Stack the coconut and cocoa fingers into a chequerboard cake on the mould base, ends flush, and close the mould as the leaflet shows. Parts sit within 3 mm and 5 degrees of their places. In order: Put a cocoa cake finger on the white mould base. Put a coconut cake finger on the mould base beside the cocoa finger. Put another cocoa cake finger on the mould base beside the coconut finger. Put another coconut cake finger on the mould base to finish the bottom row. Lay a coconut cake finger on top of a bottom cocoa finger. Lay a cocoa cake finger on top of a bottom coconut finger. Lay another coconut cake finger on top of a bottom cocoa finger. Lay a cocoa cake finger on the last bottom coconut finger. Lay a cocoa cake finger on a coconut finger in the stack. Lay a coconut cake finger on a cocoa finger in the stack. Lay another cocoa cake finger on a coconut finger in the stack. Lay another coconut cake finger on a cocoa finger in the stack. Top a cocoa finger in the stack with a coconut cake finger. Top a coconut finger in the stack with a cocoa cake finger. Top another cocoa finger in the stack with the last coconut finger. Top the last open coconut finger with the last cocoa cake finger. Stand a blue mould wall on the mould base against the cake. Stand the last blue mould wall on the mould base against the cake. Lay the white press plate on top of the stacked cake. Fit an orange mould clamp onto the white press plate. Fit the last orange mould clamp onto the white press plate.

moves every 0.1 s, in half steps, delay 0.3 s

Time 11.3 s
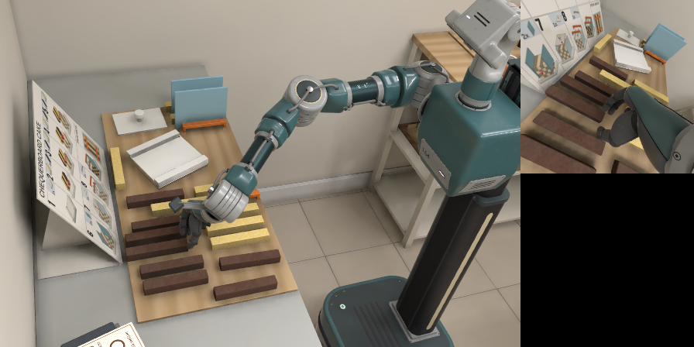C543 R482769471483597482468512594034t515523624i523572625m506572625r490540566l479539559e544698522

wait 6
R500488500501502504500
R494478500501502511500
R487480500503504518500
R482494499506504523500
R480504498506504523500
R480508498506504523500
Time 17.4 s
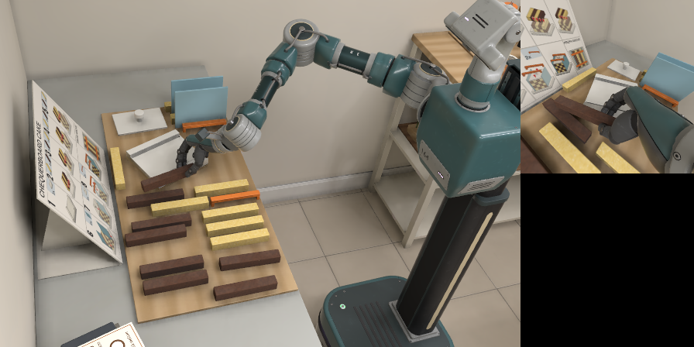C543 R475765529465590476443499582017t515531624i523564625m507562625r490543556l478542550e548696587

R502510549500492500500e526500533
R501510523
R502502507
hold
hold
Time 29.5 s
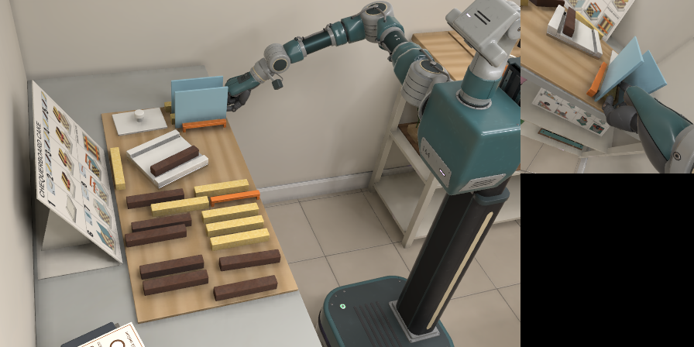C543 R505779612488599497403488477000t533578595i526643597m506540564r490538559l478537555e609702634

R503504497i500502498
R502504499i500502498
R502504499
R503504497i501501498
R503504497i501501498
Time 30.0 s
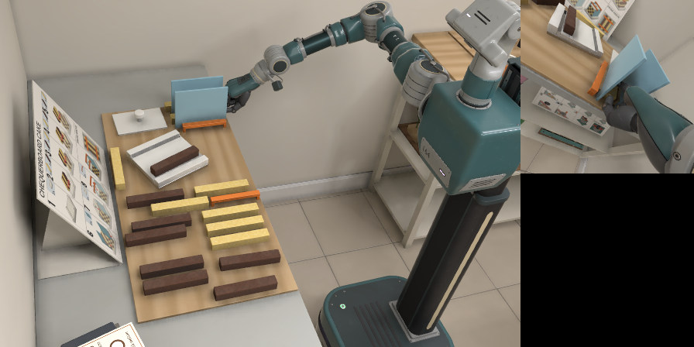C543 R505780611488599497403488477000t533578595i526643598m506540564r490538559l478537555e608702634

R503504497
R503504497i500502498
R501502496i500502498
R501502496
R503504497i500501498
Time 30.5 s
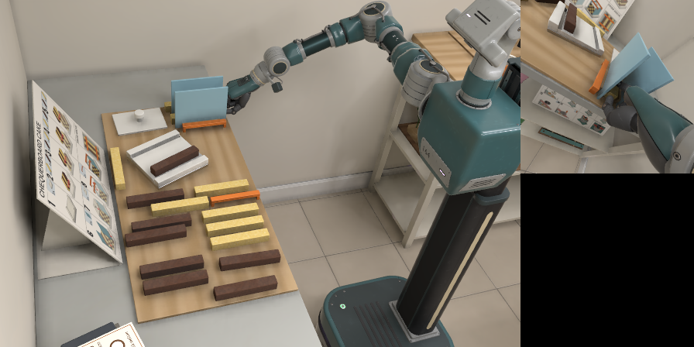C543 R505781612488599497403488477000t533578595i527642599m506540564r490538559l478537555e607702634

R503504497
Ri500501498
hold
R502500499
hold
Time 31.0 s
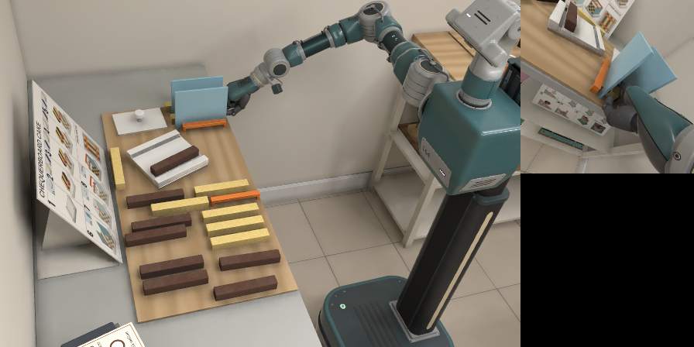C543 R505782611488599497403487477000t533578595i527644597m506540564r490538559l478537555e607702634

hold
R503500497
hold
R507502498
R513500500
R520500502e516506503
R524500503e524508503
R527500506
R530498505
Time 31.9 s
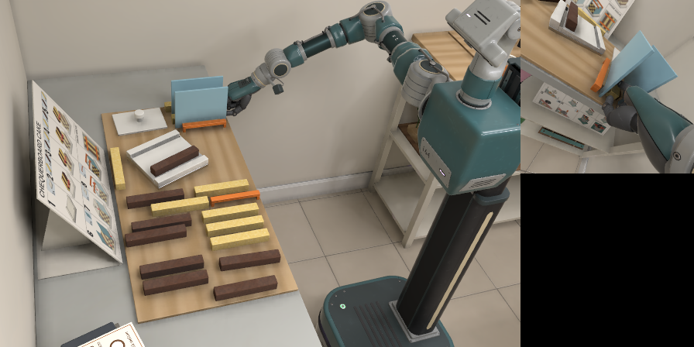C543 R506783612488599497403487477000t533578595i527644597m506540564r490538559l478537555e608702634

R532500505i500502498
R529500507
R525500505i501501498
R520498502i501501498
R513498500i501501498
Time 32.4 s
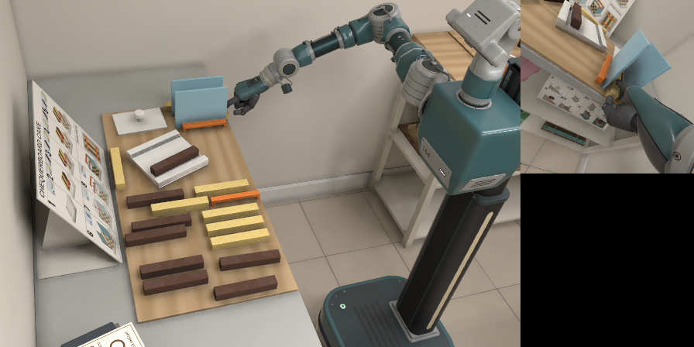C543 R513783614488599497403488477000t533578595i527644597m506540564r490538559l478537555e615704635

Ri501501498
Ri500502498
hold
hold
R502484494502500492500i499501498
R498470493505500485500i499501498
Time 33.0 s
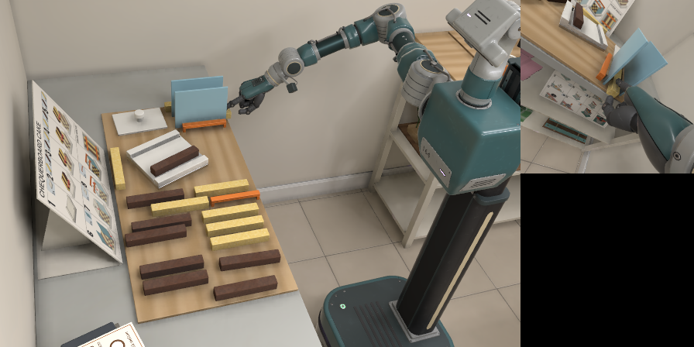C543 R516783615488599497403487477000t533578595i527645596m506540564r490538559l478537555e619704636

R477470487504500480500
R459480484504500480500i500501498
R465496485
R486506492i501501498
R502508499i501502498
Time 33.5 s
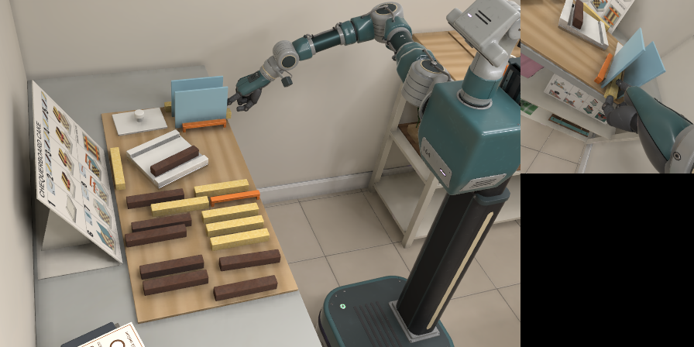C543 R514778614498600499403498477000t533578595i526644597m506540564r490538559l478537555e616703635

R506504500
R508504500i502501498
R514502502i502501498
R520500502i502501498
R526500504
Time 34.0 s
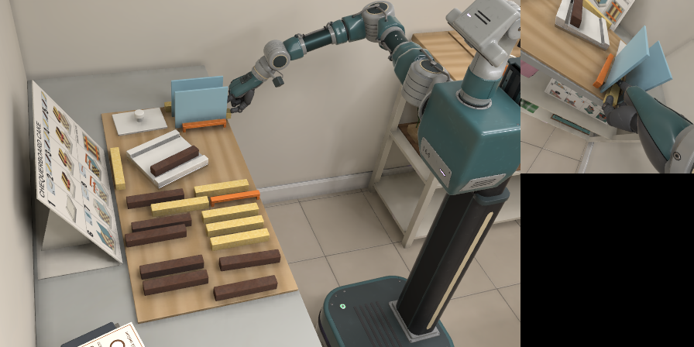C543 R511779613501600500403501477000t533578595i527645596m506540564r490538559l478537555e609702634

R525500505i499502498
R524500505i498502498
R520498504501500498500i497502498
R516496503i497501498
R510490501i498501498e508506500
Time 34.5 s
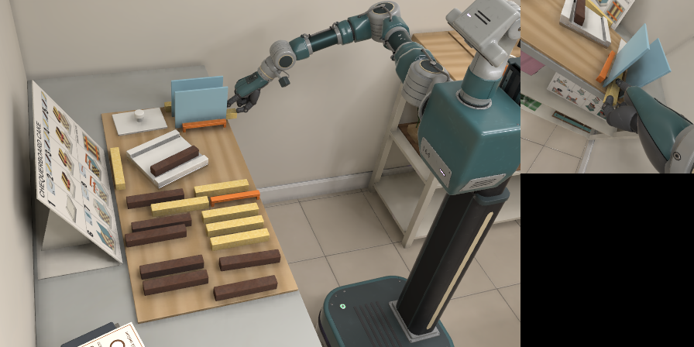C543 R516780614501600500403501477000t533578595i528645596m506540564r490538559l478537555e613702635

R510482501i500501498e516510501
R525478505i502501498
R542478512
R537486530i502501498
R514494546i501501498
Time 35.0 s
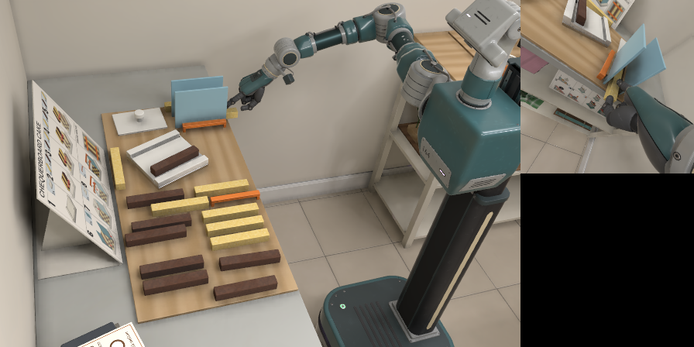C543 R519777615502600500403502477000t533578595i525644596m506540564r490538559l478537555e618703636

R484502556
R463504556i500502498
R446502540i500502498
R438502519
R421500493i500501498
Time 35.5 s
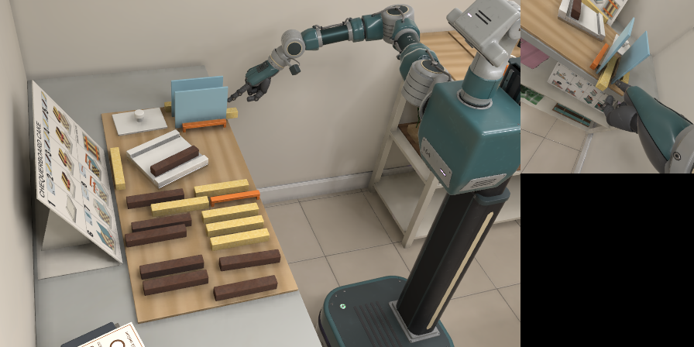C543 R522775626502600500403502477000t533578595i526642599m506540564r490538559l478537555e624704636

R411502478i500501498
R413504470
R426504474i500499501
R455506483
R483508493
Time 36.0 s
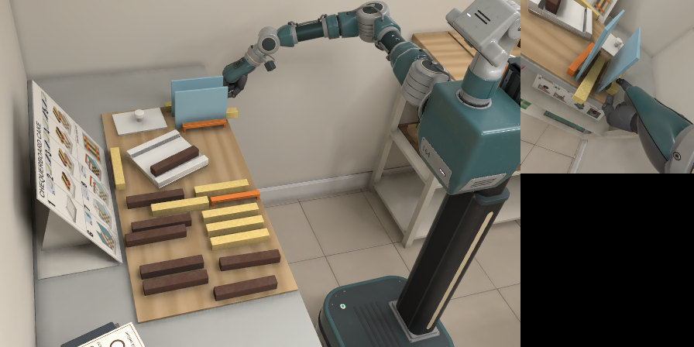C543 R503777627502600500403502477000t533578595i527644596m506540564r490538559l478537555e605702634

R501508498
R504504499
hold
hold
Ri501499501
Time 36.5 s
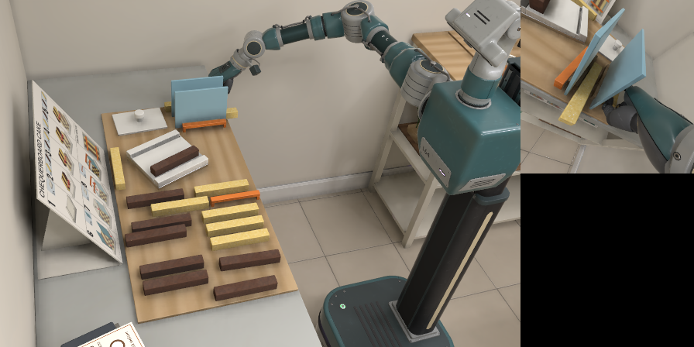C543 R494779625502600500403502477000t533578595i527644596m506540564r490538559l478537555e593701630

Ri501499502
hold
Ri500498502
Ri500501498
Ri499501498
R503500497
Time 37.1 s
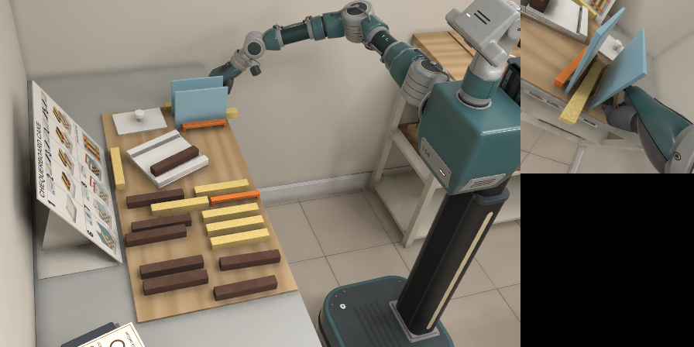C543 R494779625502600500403502477000t533578595i527644597m506540564r490538559l478537555e593701630

R503500497i499499501
R505500497i500498502
R509500498i500499502
R516500503i501499502
R524498505
R528498504
